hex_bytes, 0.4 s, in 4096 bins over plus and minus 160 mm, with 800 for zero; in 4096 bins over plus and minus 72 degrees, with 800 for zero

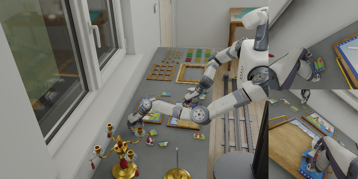R 286 1103 1459, -2 99 -13, -99 0 14, 21, tips 17 22 106, 17 71 109, 6 45 63, -10 43 56, -22 41 51. L -97 1086 1285, 0 100 0, 100 0 -8, 44, tips 15 -5 125, 15 -83 125, 6 -43 74, -10 -40 66, -22 -39 59. Base. Camera 1126, -5 53 85, 100 9 0

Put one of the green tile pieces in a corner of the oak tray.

800800800800800800EE680080080080080080080080080080080080080080080080280084C8008008009CC8027DD801800814803800800800800800800800800800800800800
